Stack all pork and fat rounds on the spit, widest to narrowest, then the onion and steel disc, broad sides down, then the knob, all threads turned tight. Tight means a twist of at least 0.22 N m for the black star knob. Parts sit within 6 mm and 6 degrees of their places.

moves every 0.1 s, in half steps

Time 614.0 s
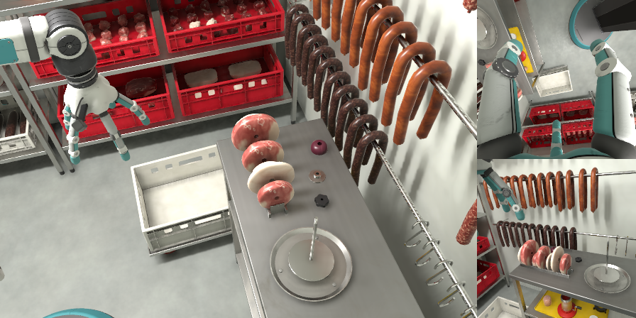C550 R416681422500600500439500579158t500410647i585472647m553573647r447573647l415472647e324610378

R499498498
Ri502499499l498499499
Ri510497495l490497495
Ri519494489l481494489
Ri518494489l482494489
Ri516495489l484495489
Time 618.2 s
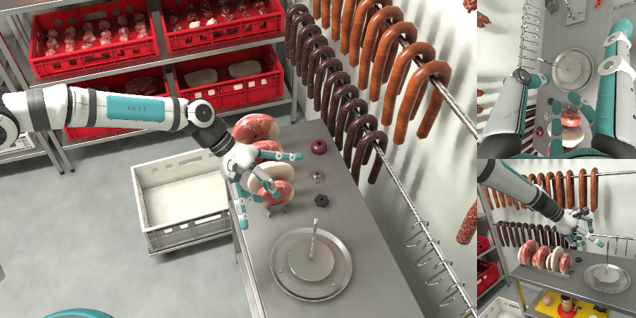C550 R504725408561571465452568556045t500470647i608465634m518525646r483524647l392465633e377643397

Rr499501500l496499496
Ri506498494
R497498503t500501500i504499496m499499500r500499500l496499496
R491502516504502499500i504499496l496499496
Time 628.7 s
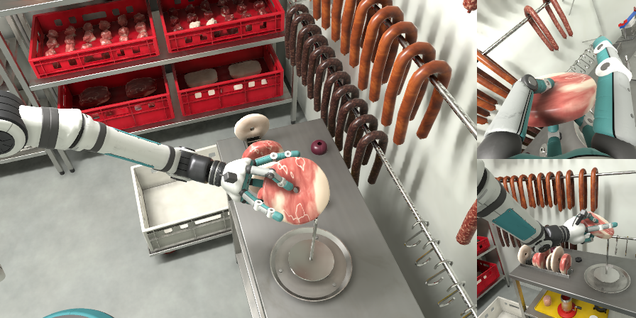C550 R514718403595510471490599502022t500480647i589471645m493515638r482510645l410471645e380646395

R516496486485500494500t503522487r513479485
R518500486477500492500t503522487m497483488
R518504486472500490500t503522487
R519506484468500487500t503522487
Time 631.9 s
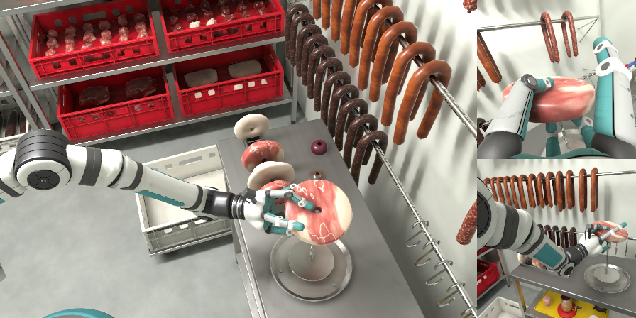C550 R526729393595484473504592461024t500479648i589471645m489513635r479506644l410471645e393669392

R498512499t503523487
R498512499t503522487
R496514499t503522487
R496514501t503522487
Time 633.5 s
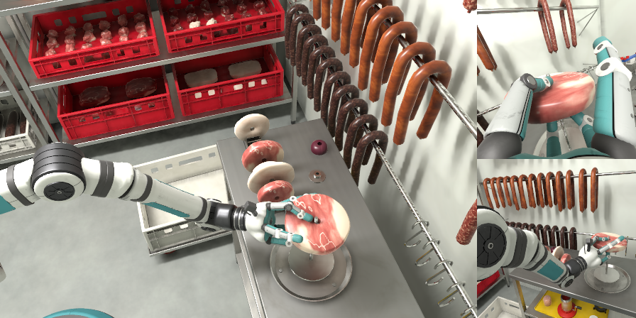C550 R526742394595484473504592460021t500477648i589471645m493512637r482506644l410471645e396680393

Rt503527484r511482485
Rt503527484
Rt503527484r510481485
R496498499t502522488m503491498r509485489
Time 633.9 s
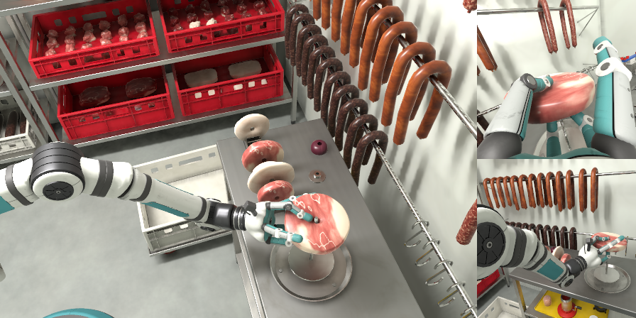C550 R526742394595484473504592460021t500477648i589471645m493512637r482506644l410471645e396680393

R496506499t501509496m501497499r503494496
R496516499t500499500m501500500r501500500
R498520499m501500500r500501500
R498520499t500499500m502500501
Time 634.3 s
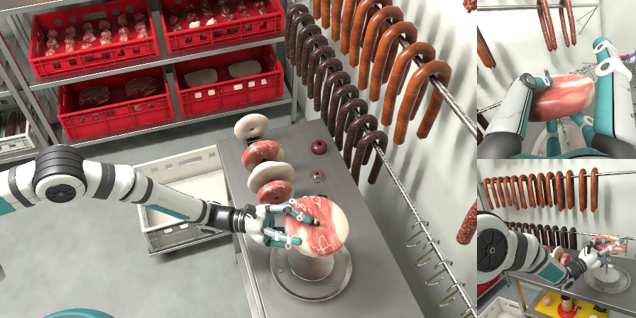C550 R526746394595484473504592460025t500475649i589471645m493513637r481508644l410471645e397683394

R493520502t500500499m502500500
R491522504502500501500t500498499m503502500r499501499
R488520505505500504500t500495498i507498496m509507503r499506500l493498496
R488516507509500505500t500494499i513496492m516511507r498510501l487496492
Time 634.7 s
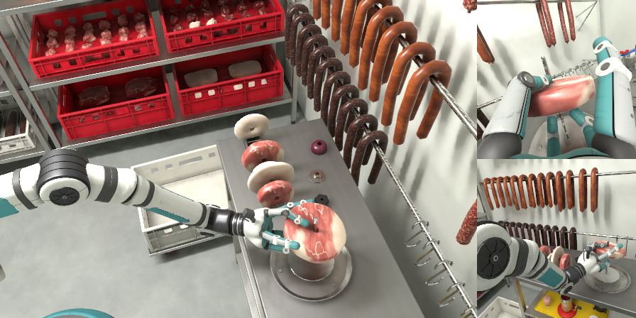C550 R525751395595486473503592462030t500473648i590471645m495516638r479512645l410471645e397685394

R483514508513500506500t500497499i513496492m524511509r498511501l487496492
R483516508517500507500t500500499i513496491m524510507r500510501l487496491
R483514508519500507500i511496492m520506505r503508501l489496491
R483516508518500509500t500501500i509497493m515502503r505506501l490496492
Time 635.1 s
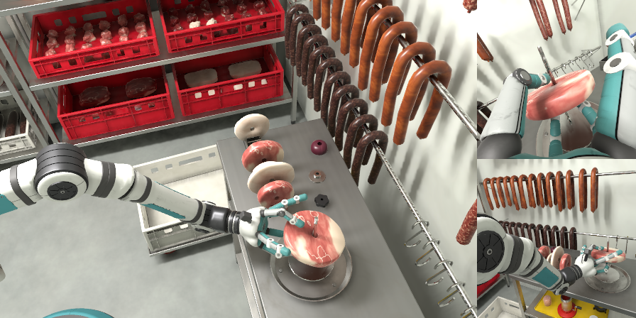C550 R522755397596494472498596473051t500470646i605466635m520531647r479526647l394466635e396683396

R483514508520498510500t500501500i507498495m510497501r505504500
R483514508522498510500i504498496m506494499r504500499
R486518506522500510500m501492499r502498500l499500499
R490518506522500512500m498491498r501496499
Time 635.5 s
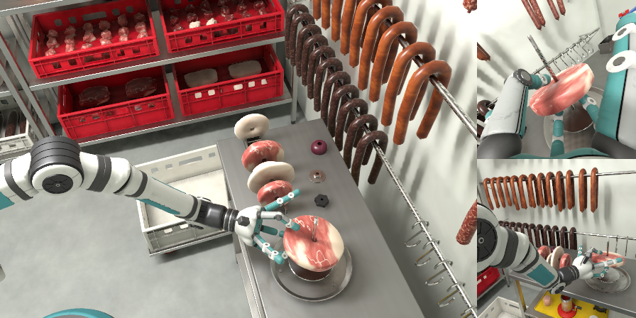C550 R519759399596505472492599489054t500471646i612464630m529530649r484529647l387463629e395678397

R493522502522498512500m497490498r499495500
R496520499520498510500m493492498l498499498
R497520497515500506500m493493498r499496500
R496520499509500505500m492495498
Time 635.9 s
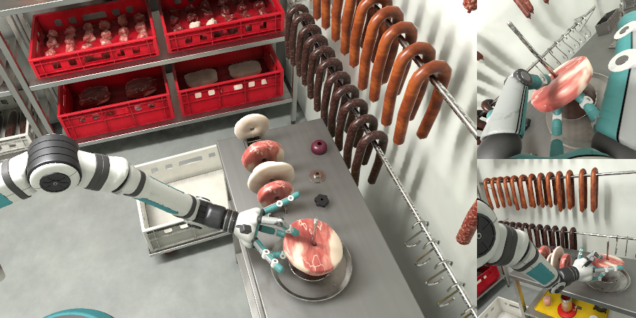C550 R518765399595516475485599503046t500471646i612463629m524523647r483525647l388463630e395677396

R498512499m495494498r500497500l499500499
Rm495496498
R498496499m495497498
hold
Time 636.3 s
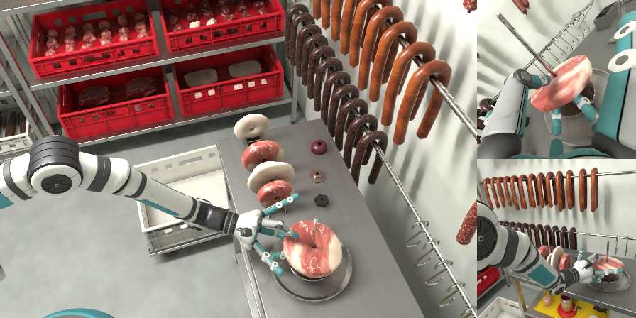C550 R518767399595517475483598504044t500471646i612463629m519523647r482525648l387463629e395678396

Rm495497498r501497498
hold
Rr502496498
hold
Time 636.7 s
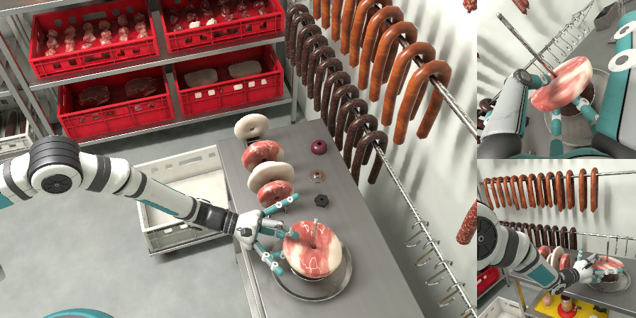C550 R518767399595517475483598504044t500471646i612463629m517524647r481525647l387463629e395678396

Rt500499500m498496498r502496498
R500504500502500501500
R501518498501500504500
R501528498500500506500
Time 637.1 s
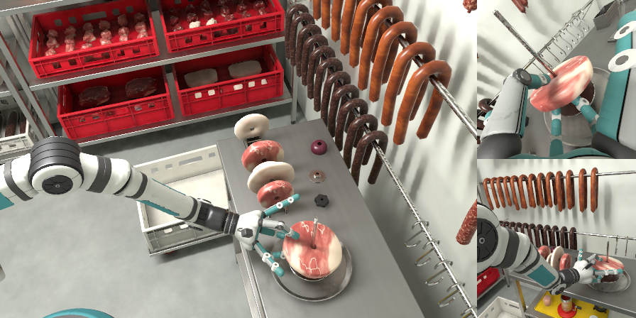C550 R519769399595519475482598505042t500470646i612463629m516523646r482523646l387463629e395679396

R499532498502500507500
R500520500m500499500
R498508499501500502500
hold
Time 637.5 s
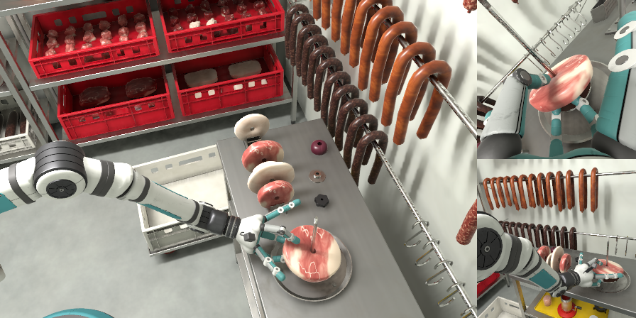C550 R519774399594522475478597506042t500470646i612463629m516523646r483523646l387463629e396682396

Rm501500500r501499500
hold
R498496499m501499500r500498500
R496496499
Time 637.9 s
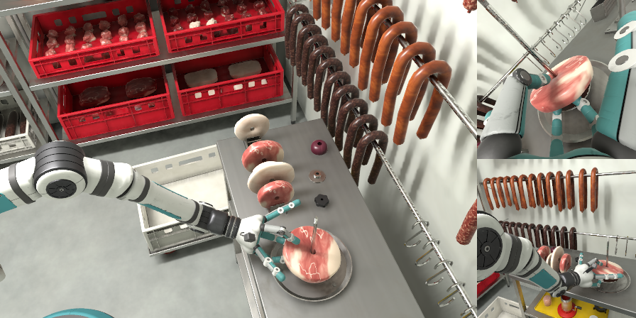C550 R519774399594523475478597506045t500470646i612463629m518525647r483525647l387463629e396682396

R494498500
R494498500
R489500501r499496499
R480504505m500496499
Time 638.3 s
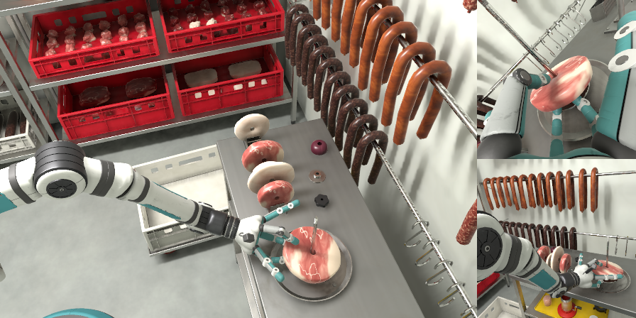C550 R518775399594522475478597506045t500470646i612463629m518526647r483525647l387463629e396682396

R471510509
R462512508
R456504515505502504500
R452486524516508509500
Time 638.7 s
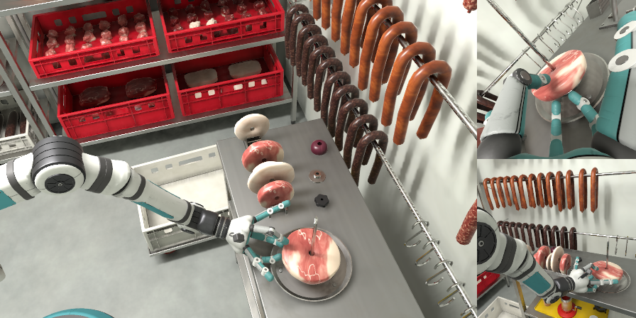C550 R511777401594524475477597508044t500470646i612463629m518523647r482524647l387463629e395679399

R453466535530514512500m499499500
R456454546540518519500m499501500r500501500
R463448552544520522500m500502500r500502500
R469448554542520522500
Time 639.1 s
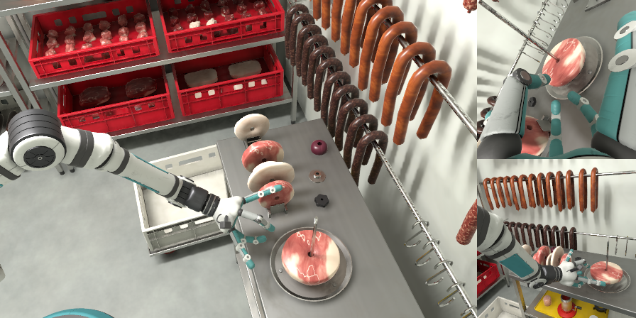C550 R501769411587542473469588536043t500470646i613463629m517523646r482523646l387463629e387663403

R474454551538518519500
R477458546537516516500
R481462540533514515500
R484464537529512514500
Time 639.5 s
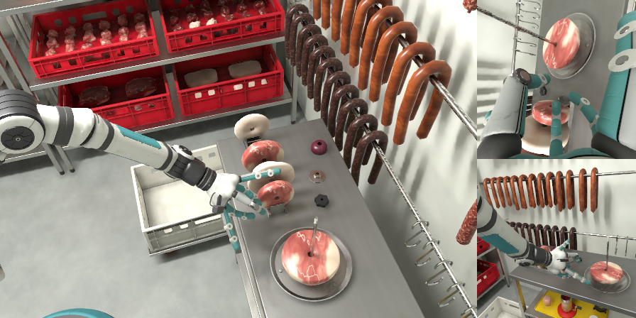C550 R496761421577559477465571562044t500470646i613463629m518524646r482524646l387463629e381653405

R486466538527512514500
R488468536527512514500
R489472534525510513500
R489472532523510513500
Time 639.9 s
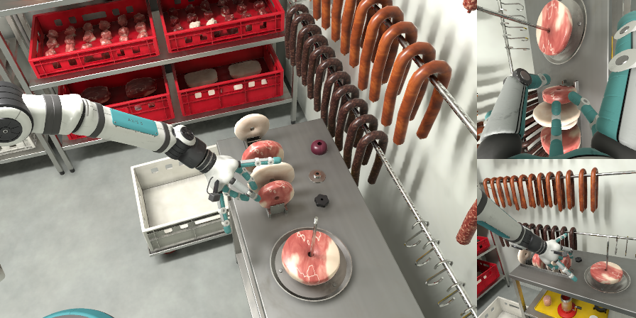C550 R493754430569570483465553577044t500470646i613463629m518524646r482524646l387463629e377648404

R490474530523510513500
R493474531526510511500
R493478533526510511500
R495478534524512511500
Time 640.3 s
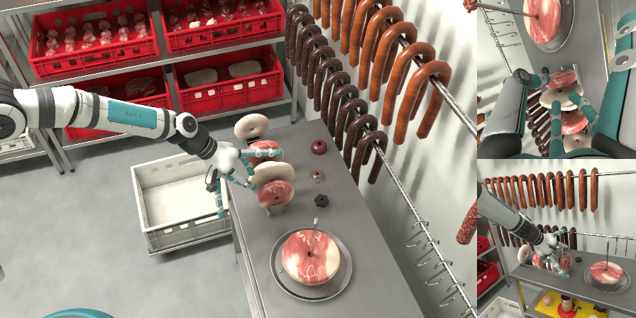C550 R492750437562578492467535588044t500470646i613463629m518524646r482524646l387463629e376645404

R496480536525512513500
R498482539527510514500
R501486540527510514500
R506492539526512511500
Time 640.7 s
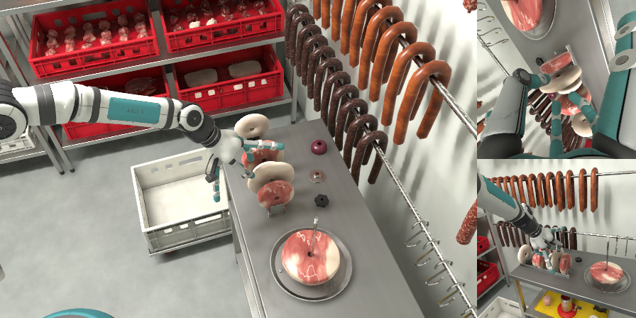C550 R491746446554584503473515595044t500470646i613463629m518524646r482524646l387463629e376646404

R508498531522510510500
R509504521518506509500
R508506510511504505500
R504502501506502502500
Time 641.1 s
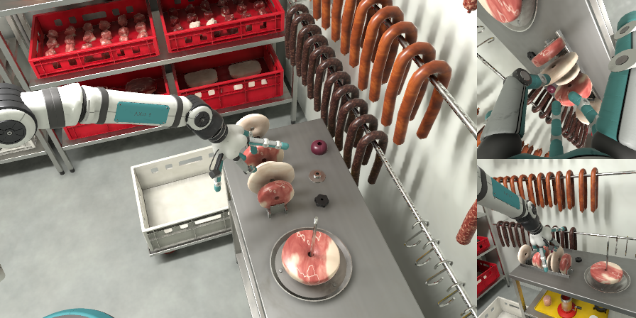C550 R493747452549587510478501598044t500470646i613463629m518524646r482524646l387463629e379650405

hold
hold
hold
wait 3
R499500498
